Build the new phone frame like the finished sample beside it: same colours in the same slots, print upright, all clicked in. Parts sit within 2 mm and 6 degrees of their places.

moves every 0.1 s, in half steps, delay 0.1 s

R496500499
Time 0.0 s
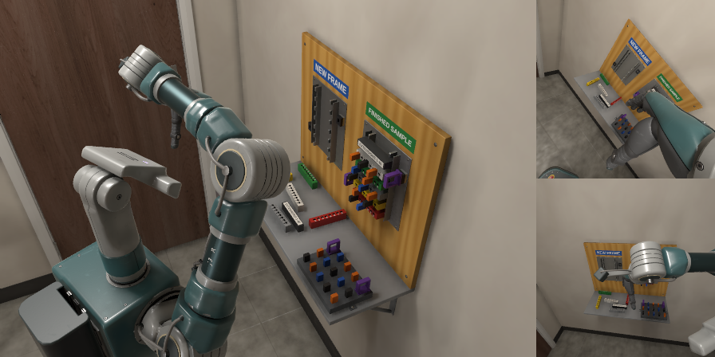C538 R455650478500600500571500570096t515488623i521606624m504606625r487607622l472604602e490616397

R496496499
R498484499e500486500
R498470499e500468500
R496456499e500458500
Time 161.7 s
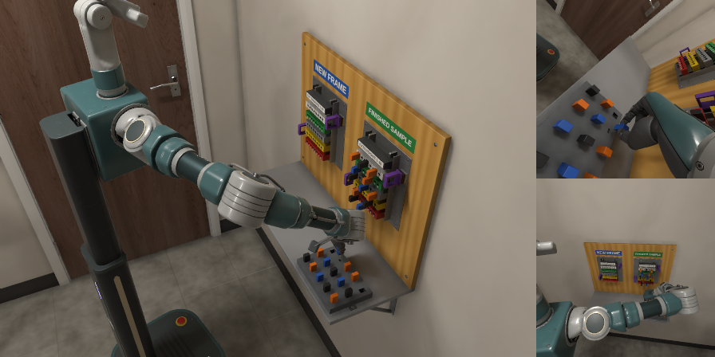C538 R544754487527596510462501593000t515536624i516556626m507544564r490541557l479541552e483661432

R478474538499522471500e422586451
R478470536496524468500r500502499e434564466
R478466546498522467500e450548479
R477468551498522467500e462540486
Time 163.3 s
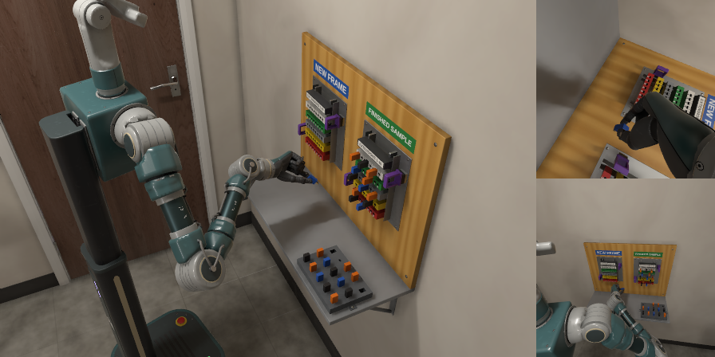C538 R525730537593533485513508599000t515536624i516556626m507545563r490543556l478542551e451730447

R481494560504484464500
R484498553504480466500
R488500546505476468500
R493502541503474470500
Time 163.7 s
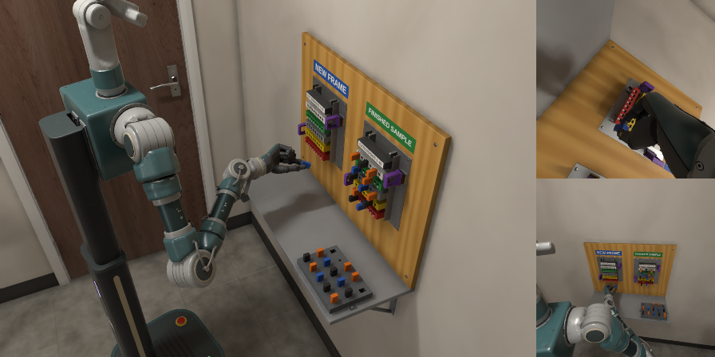C538 R521727552600505498502503600000t515536624i516556626m507545563r490543556l478542551e442738455

R498502533504472474500
R500502527505470476500
R503500522505470478500
R504500518506470482500
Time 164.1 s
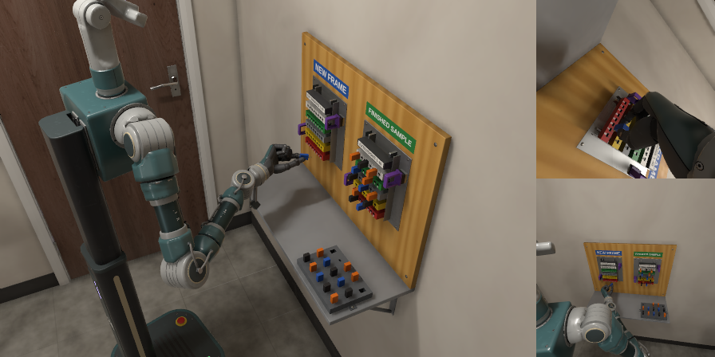C538 R521727560597486518482501598000t515536624i516556626m507545563r490543556l478542551e437740457

R505500513505474486500
R504500507504478489500
R503496505504484491500
R501496504502490493500
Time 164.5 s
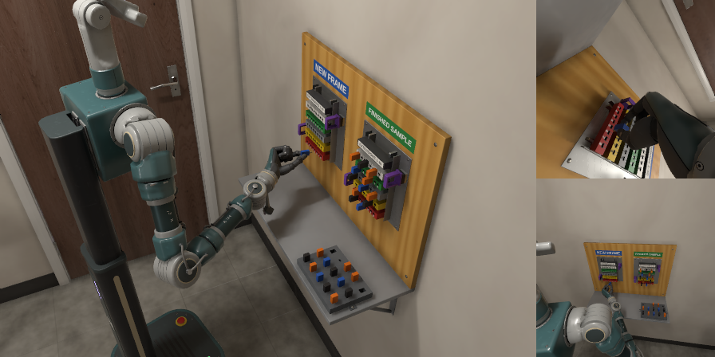C538 R522727562592477533466500594000t515536624i516556626m507545563r490543556l478542551e433742461

R501496504
R501496504500498500500
hold
hold
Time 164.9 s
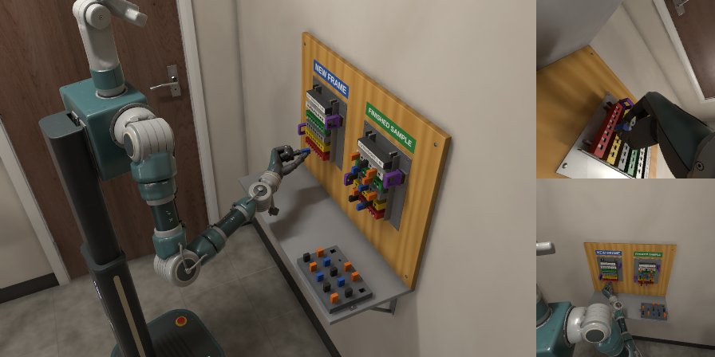C538 R523726563589474537462500592000t515536624i516556626m507545563r490543556l478542551e433743463

hold
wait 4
R498500500
R500502500
hold
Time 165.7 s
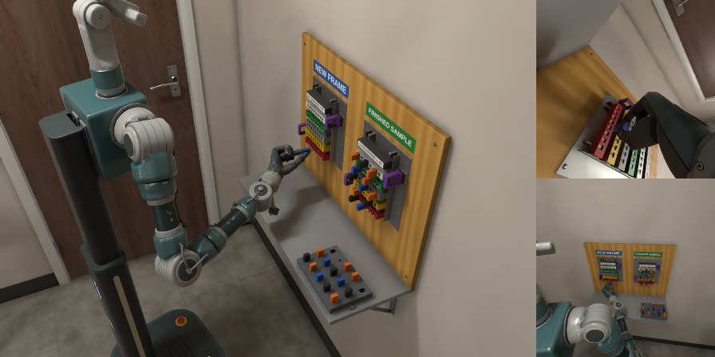C538 R523727563589475537462500592000t515536624i516556626m507545563r490543556l478542551e434743463

Rt503517494i503481492
hold
hold
R498500500500498500500
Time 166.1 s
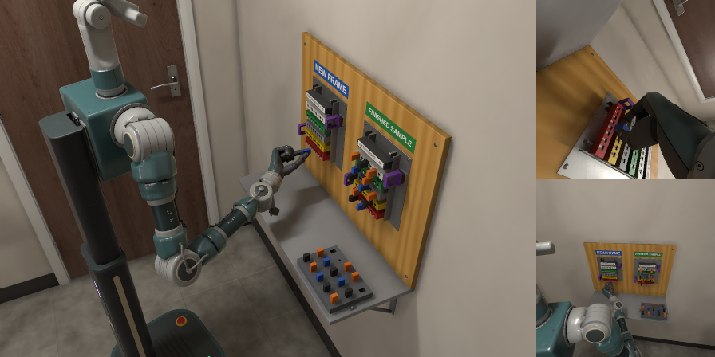C538 R523727563589475537462500592000t515535624i516556626m507545563r490543556l478542551e434743463

R500502502498494500500
R502502501498492500500
R502502501
R503500503500498500500
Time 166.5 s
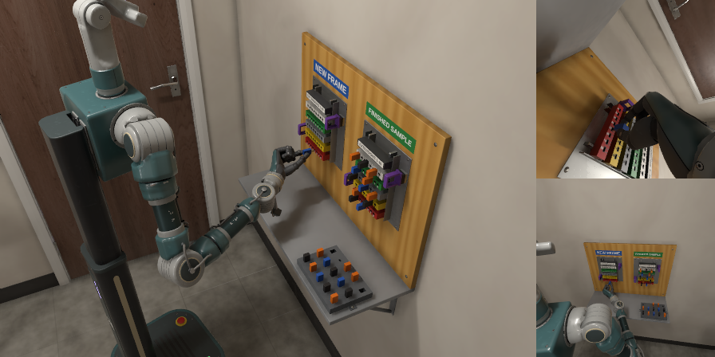C538 R524727563588475541458500591000t515535624i516556626m507545563r490543556l478542551e436742462

R503498505
R503498505
R505498503
R504500501
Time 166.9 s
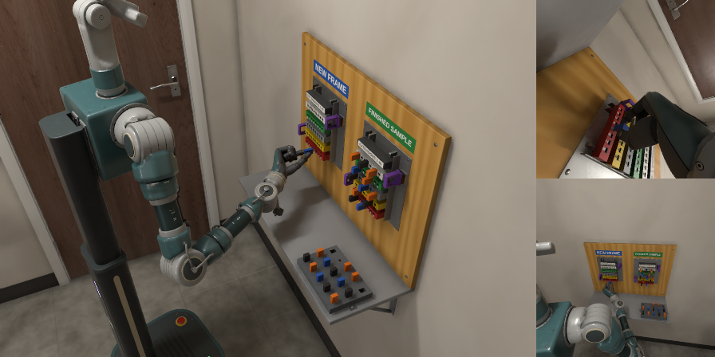C538 R525727564588475541458500591000t515535624i516556626m507545563r490543556l478542551e437742462

hold
hold
R498498500
R500498502
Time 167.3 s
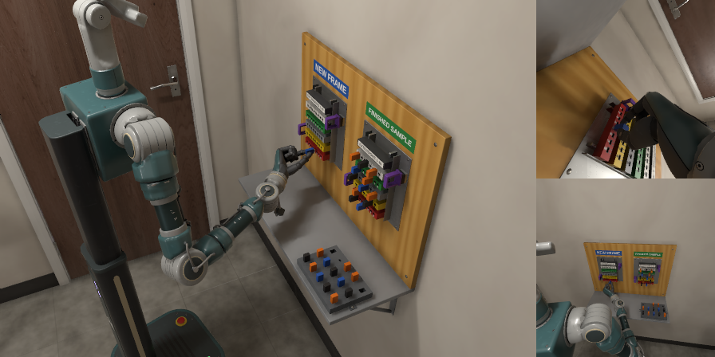C538 R526727564588475541458500591000t515535624i516556626m507545563r490543556l478542551e438742463

R503498505
R508498506
R510498506
R510496506
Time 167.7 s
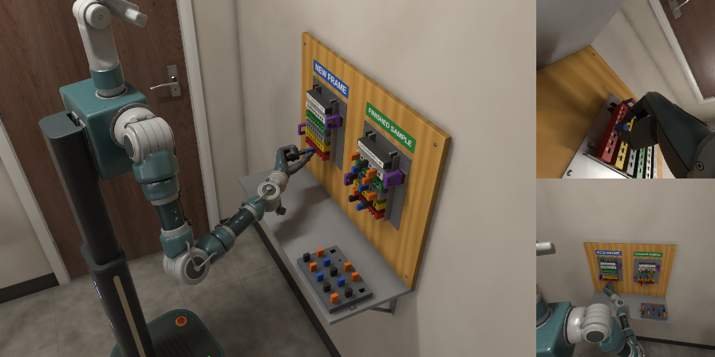C538 R527727565588475541457500591000t515535624i516556626m507545563r490543556l478542551e439742463

R514496507
hold
hold
R505498503
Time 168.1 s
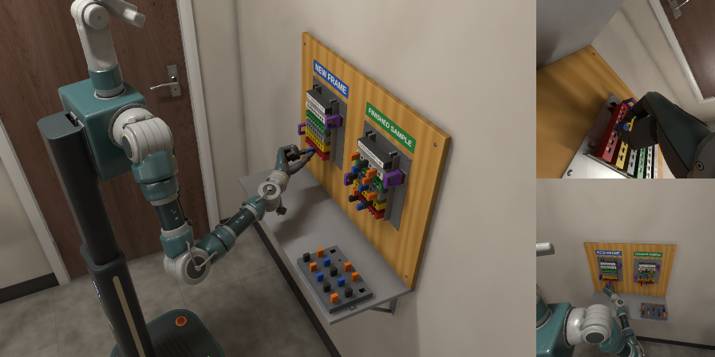C538 R528727565588475541457500590000t515535624i516555626m507545563r490543556l478542551e440742464

R498498500
R496498499
R493500498
hold
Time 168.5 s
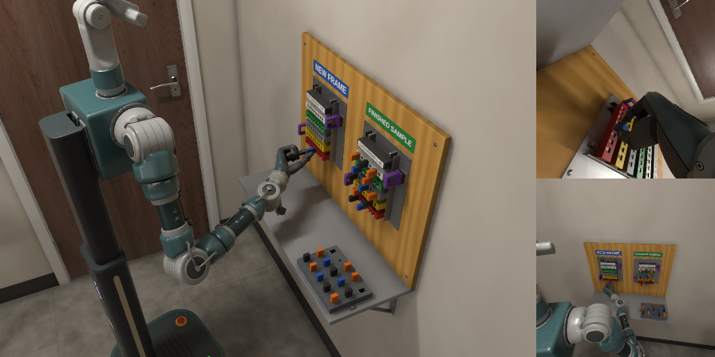C538 R527727565588475541458500591000t515535624i516555626m507545563r490543556l478542551e439742463

hold
Rt502513496i502486495
R496498501t501504499i501495499
Rt500499500i500501500
R496498499t500499500
R489498496t500498500i500502500
R478498493t500498500
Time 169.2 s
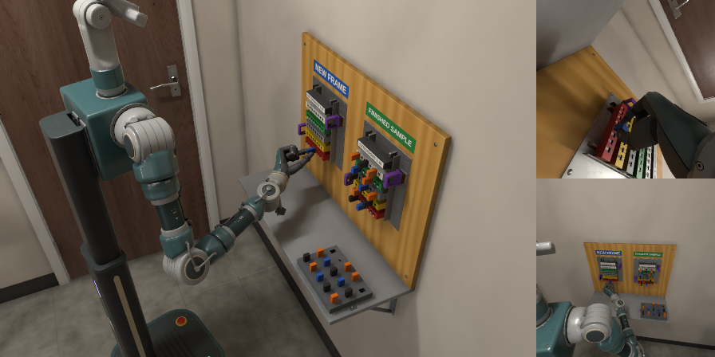C538 R527727565588475541458500591003t515533624i516558626m507545563r490543556l478542551e439742463

R466498488t500495500i499507499m500500502r500499501l500499501
R459500483r500499502l500499504
R462500486t500498500m500499507r500498506l500499503
R471498492i500502500m500499504r500499504l501499506
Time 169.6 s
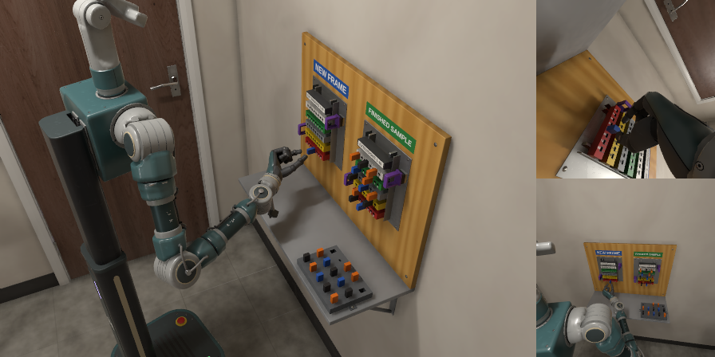C538 R520727562588476541458500591010t515529624i515564625m507545565r490542557l478541553e434742460

R485498497m499499507
Rm499500505r500498503l501499504
R498500500m499500505r500498503l500500502
Rm500500502r500499503l500500501
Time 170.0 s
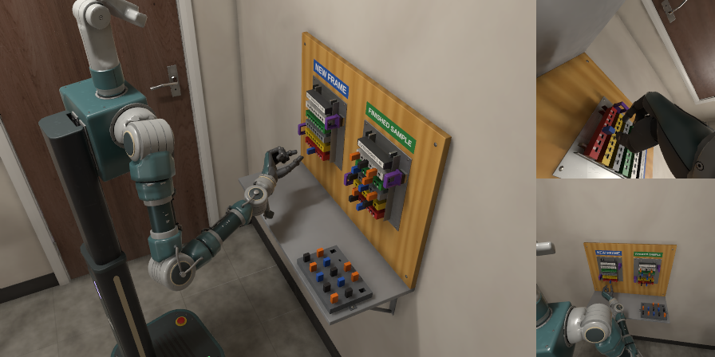C538 R518727561588475541458500591010t515529624i516565625m506543572r490540563l479539559e430742459

Rm500500501 B500500499
Rr500501501 B503500490
Rr500501501 B508502474
Rr500501501 B513503456
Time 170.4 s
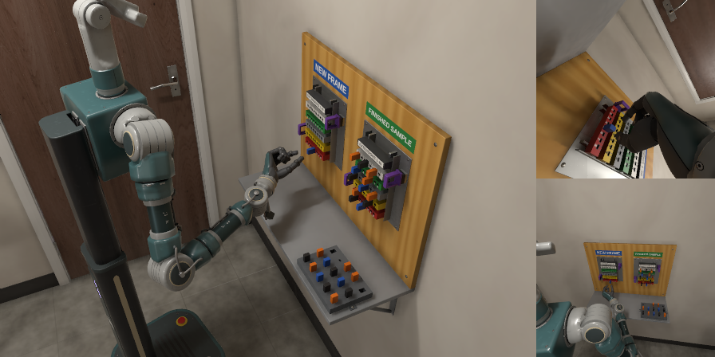C538 R519727559588475540459500591010t515529624i516565625m506543574r490540565l479539559e430742459

B517504443
B519503436
B519503437
B517503445
